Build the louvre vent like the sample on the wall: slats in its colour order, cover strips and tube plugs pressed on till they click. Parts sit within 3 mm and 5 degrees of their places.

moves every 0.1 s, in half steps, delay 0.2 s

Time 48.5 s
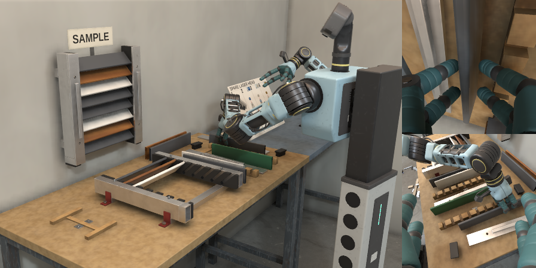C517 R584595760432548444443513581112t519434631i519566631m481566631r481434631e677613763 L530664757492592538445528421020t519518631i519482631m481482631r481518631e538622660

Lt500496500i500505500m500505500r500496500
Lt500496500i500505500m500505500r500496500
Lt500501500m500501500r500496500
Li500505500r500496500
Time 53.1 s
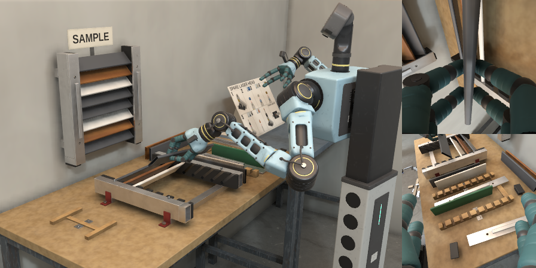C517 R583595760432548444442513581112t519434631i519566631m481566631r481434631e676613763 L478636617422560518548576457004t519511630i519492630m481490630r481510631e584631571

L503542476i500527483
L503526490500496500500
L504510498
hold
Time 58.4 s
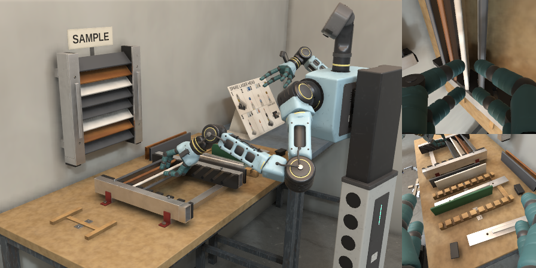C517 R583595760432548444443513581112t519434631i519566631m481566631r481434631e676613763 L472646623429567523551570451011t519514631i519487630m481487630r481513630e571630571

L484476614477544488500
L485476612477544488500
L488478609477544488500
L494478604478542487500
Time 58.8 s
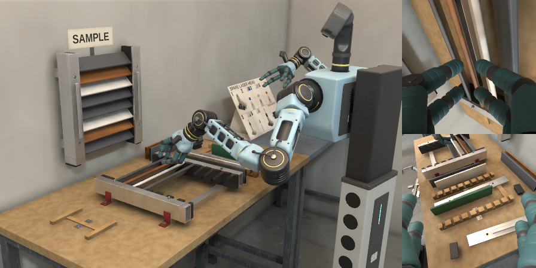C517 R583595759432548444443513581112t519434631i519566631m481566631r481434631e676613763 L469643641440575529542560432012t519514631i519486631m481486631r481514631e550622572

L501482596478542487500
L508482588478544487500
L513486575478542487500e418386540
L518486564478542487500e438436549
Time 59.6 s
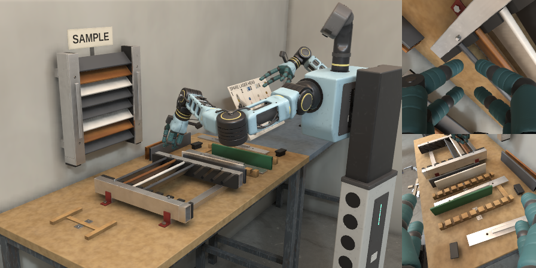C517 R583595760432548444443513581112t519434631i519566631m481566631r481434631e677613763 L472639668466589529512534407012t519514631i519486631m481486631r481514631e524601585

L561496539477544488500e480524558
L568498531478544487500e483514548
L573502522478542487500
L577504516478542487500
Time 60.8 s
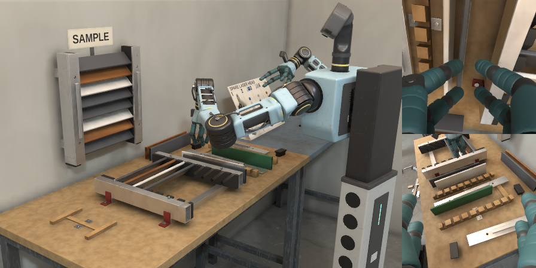C517 R583595760432548444443513581112t519434631i519566631m481566631r481434631e677613763 L504640679497600504450503414012t519514631i519486631m481486631r481514631e517607605

hold
hold
hold
L503516499
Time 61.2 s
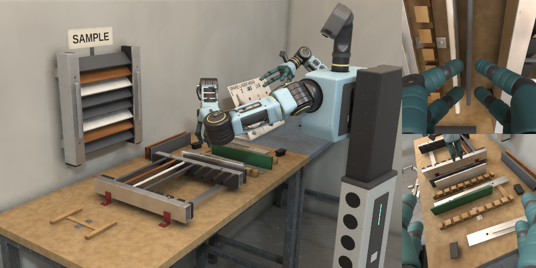C517 R583595760432548444443513581112t519434631i519566631m481566631r481434631e677613763 L508641680500600500444500417012t519514631i519486631m481486631r481514631e517606606

L503536499
L501556498
L502566497498500499500
L501564498
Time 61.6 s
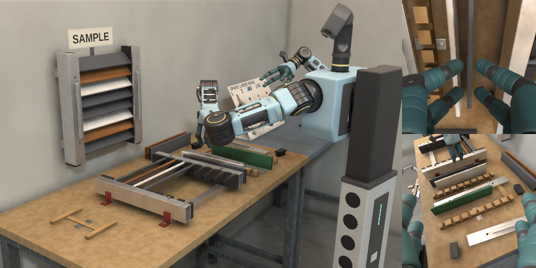C517 R583595760432548444443513581112t519434631i519566631m481566631r481434631e677613763 L508645680500600500444500417012t519514631i519486631m481486631r481514631e517607605

L501558498
L501546498
L501536498
L503528499
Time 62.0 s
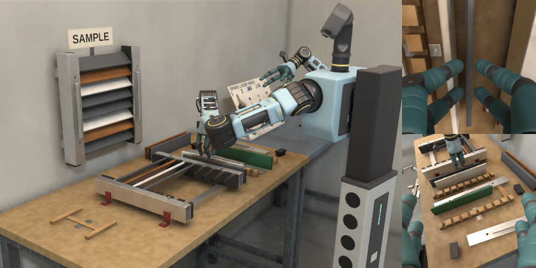C517 R583595760432548444443513581112t519434631i519566631m481566631r481434631e677613763 L508655680501600499444500417012t519514631i519486631m481486631r481514631e518609604

L503524499
L501516498
hold
hold
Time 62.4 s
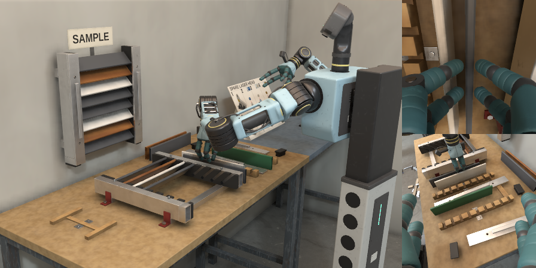C517 R583595760432548444443513581112t519434631i519566631m481566631r481434631e677613763 L508659680501600500444500417012t519514631i519486631m481486631r481514631e519610604

Lt500494500i500504500m500504500r500495500
L503500499
Lt500494500i500504500m500504500r500495500
Lt500498499i500501500m500501500r500499500
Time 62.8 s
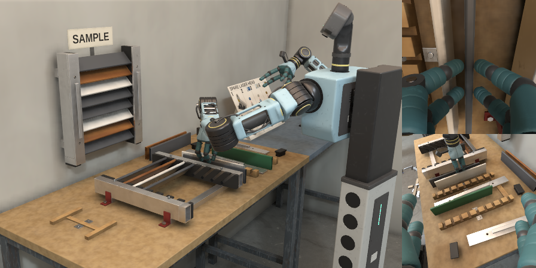C517 R583595760432548444443513581112t519434631i519566631m481566631r481434631e677613763 L508659680501600500444500417007t519511632i519488631m481488631r481512631e519611604

Lt500494497i500509497m500509497r500492497
Lt500489495i500516493m500516493r500485493
Lt500487493i500520489m500520489r500481490
Li500519490m500519490
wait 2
L507500492t500488495
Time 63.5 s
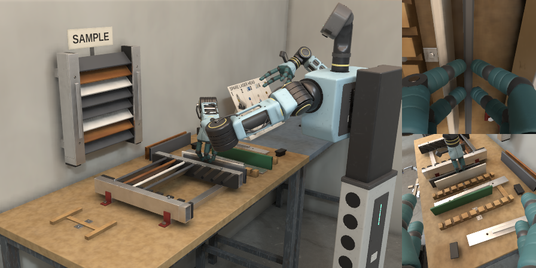C517 R583595760432548444443513581112t519434631i519566631m481566631r481434631e677613763 L508659680501600500444500417004t519509630i519489631m481489631r481509631e519611604

L513500489
L522500483
L528500480
L540498472
L547498468
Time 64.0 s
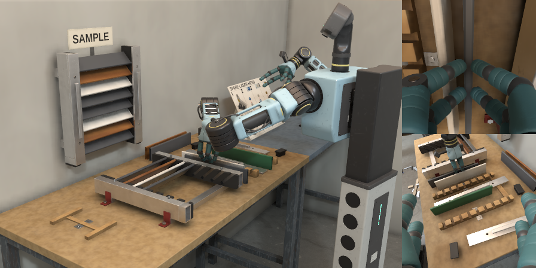C517 R583595760432548444443513581112t519434631i519566631m481566631r481434631e677613763 L511659678500600500444500417004t519509631i519489631m481489631r481509631e519610602

L555500463
L558500462
L559498460
L559498460
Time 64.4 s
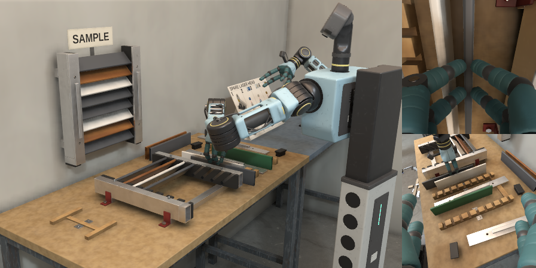C517 R583595760432548444443513581112t519434631i519566631m481566631r481434631e677613763 L518659673500600500444500417004t519509631i519489631m481489631r481509631e520607596

L555498463
L547500468
L532500477
hold
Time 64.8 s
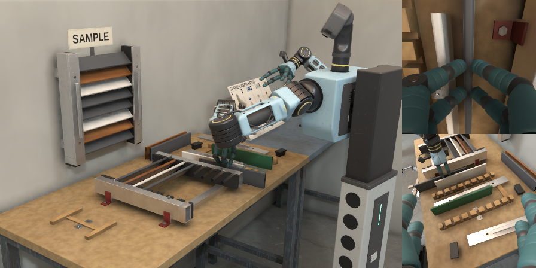C517 R583595760432548444443513581112t519434631i519566631m481566631r481434631e677613763 L527659667500600500444500417004t519509631i519489631m481489631r481509631e522603590

hold
hold
hold
Lt500491496i500514493m500514493r500487493
Lt500497499i500505498m500505498r500495498
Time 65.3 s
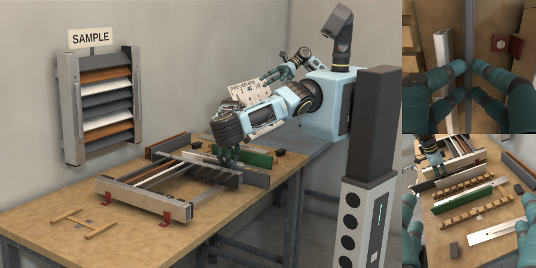C517 R583595760432548444443513581112t519434631i519566631m481566631r481434631e676613763 L529659665501600500444500417005t519510631i519488631m481489631r481510631e522602589

Lt500501500i500499500m500499500r500501500
Lt500503500i500497500m500497500r500503500
Lt500504500i500496500m500496500r500504500
hold
Lt500503500i500499500m500499500
Lr500502500
L501494498r500501500
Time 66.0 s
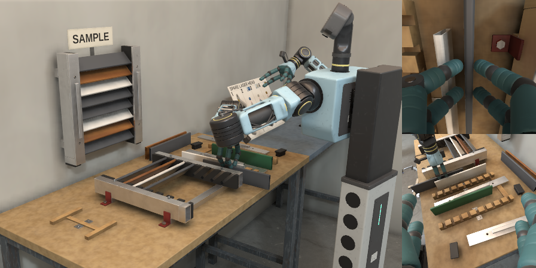C517 R583595760432548444443513581112t519434631i519566631m481566631r481434631e677613763 L529659665501600500444500417013t519514631i519485631m481485631r481514631e522602589

L501478498
L498456499t500506500i500494500m500494500r500506500
L487432502
L472414504
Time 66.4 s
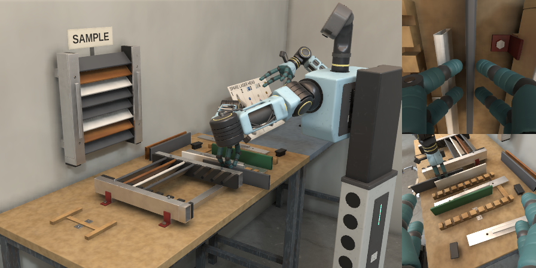C517 R583595760432548444443513581112t519434631i519566631m481566631r481434631e677613763 L529658665501600500444500417014t519515631i519485631m481485631r481515631e522602589

L451406508
L432406513
L421408516
L418412516
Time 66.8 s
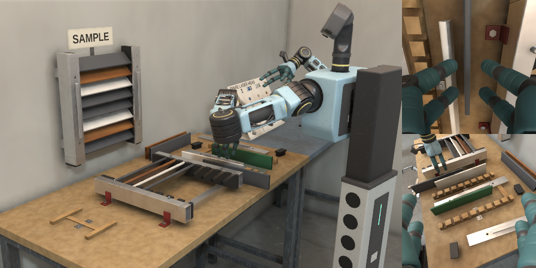C517 R583595760432548444443513581112t519434631i519566631m481566631r481434631e677613763 L524645666500600500444500417025t519521631i519479631m481480631r481520631e520599591

L427422513e482490538
L443438510e484484530
L464458506e489484519
hold
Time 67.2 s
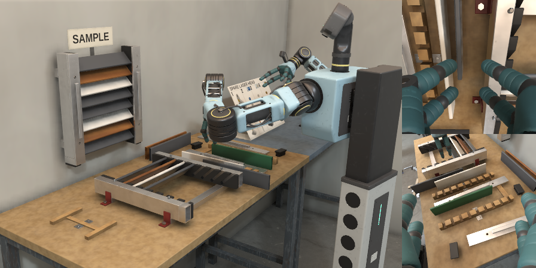C517 R583595760432548444443513581112t519434631i519566631m481566631r481434631e677613763 L511632669501600500444500417026t519521631i519479631m481479631r481521631e517598597

hold
hold
hold
hold
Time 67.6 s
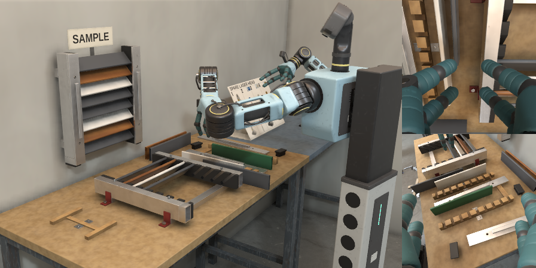C517 R583595760432548444443513581112t519434631i519566631m481566631r481434631e677613763 L508628670501600500444500417026t519521631i519479631m481479631r481521631e517597598

B497501502
B487503510
B472507520
B458510530
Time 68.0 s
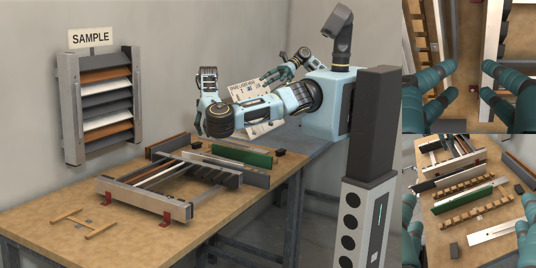C517 R583596758433548443442513580112t519434631i519566631m481566631r481434631e676613761 L508628668501600499445500417026t519521631i519479631m481479631r481521631e518597595

B448512537
B443513541
B441513542
B444512540
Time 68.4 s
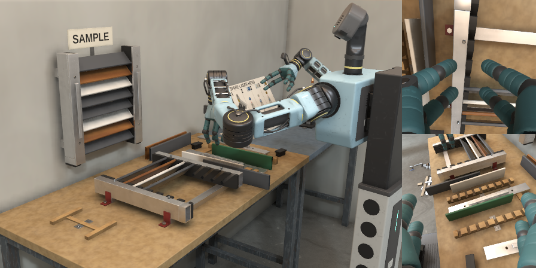C517 R583595732439548437434513574112t519434631i519566631m481566631r481434631e676613747 L518628635500600500453500412026t519521631i519479631m481479631r481521631e535597564

B451511535
B462509528
B475506518
B490502508
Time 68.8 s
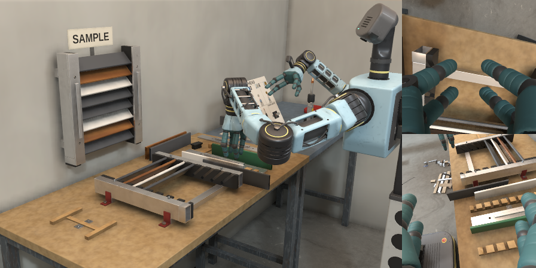C517 R586595708446548431426513567112t519434631i519566631m481566631r481434631e676613732 L532628604500600500463500407026t519521631i519479631m481479631r481521631e555597537

hold
hold
hold
hold
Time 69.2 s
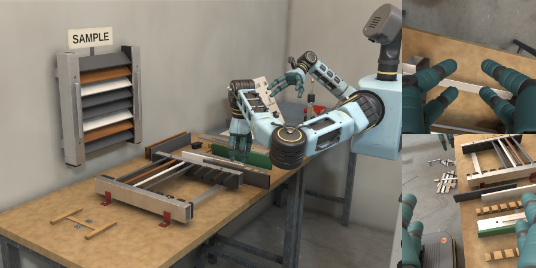C517 R586596707447548430426513566112t519434631i519566631m481566631r481434631e676613730 L533628602501600500464500407026t519521631i519479631m481479631r481521631e558597533

hold
hold
hold
hold
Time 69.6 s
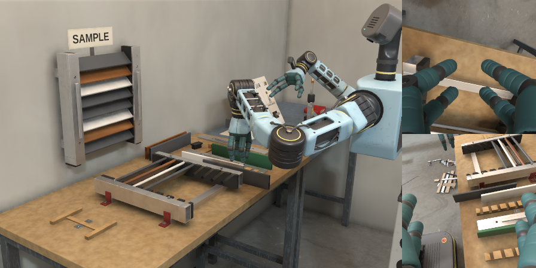C517 R586595706447548430426513565112t519434631i519566631m481566631r481434631e676613730 L533628601500600500464500407026t519521631i519479631m481479631r481521631e558597533

L510506522502504504500e493500512
L522512546504506509500e487504522
L531520577508510514500
L538526600510512518500
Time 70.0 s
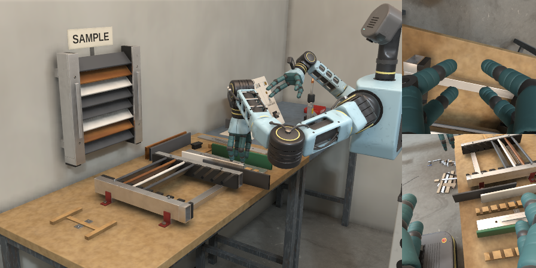C517 R586595706447548430426513565112t519434631i519566631m481566631r481434631e676613730 L534629604499600500463500407026t519521631i519479631m481479631r481521631e558597534

L542532613511516521500
L546534618513516522500
L546534618514516523500
L548532619514516523500
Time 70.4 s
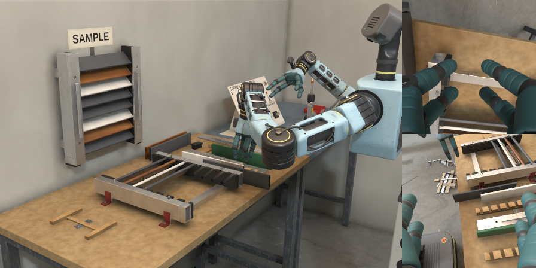C517 R586595706447548430426513565112t519434631i519566631m481566631r481434631e676613730 L540634620489599506456500410026t519521631i519479631m481479631r481521631e554602545

L548532619514516523500
L546532618513516522500
L541528603511516521500
L533524585509512517500
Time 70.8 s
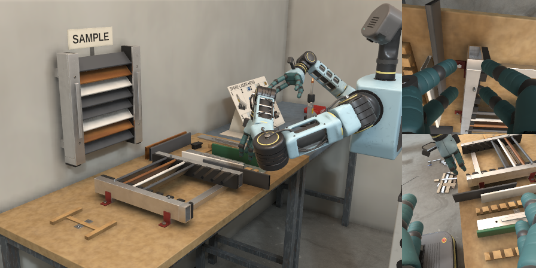C517 R586595706447548430426513565112t519434631i519566631m481566631r481434631e676613730 L546639639478597514448501414026t519521631i519479631m481479631r481521631e552609559

L523516555507508511500
hold
hold
hold
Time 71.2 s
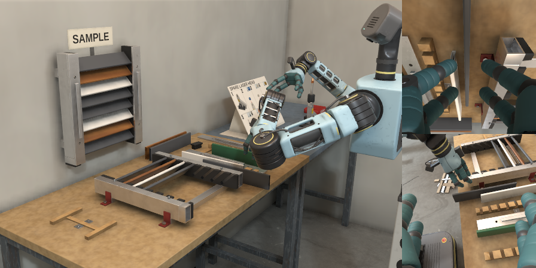C517 R586595706447548430426513565112t519434631i519566631m481566631r481434631e676613730 L550642651472594519444500417026t519521631i519479631m481479631r481521631e552611568

hold
hold
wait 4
L496516500
L489536503
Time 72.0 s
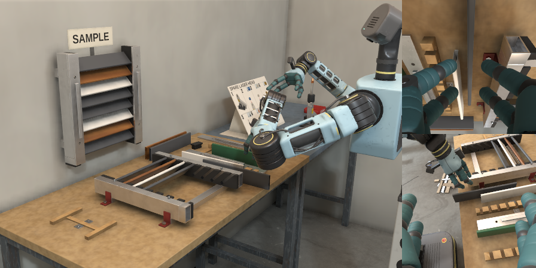C517 R586595706447548430426513565112t519434631i519566631m481566631r481434631e676613730 L551642651472594519444500417026t519521631i519479631m481479631r481521631e552612568

L483558506
L480570509
L484570507
L490566506
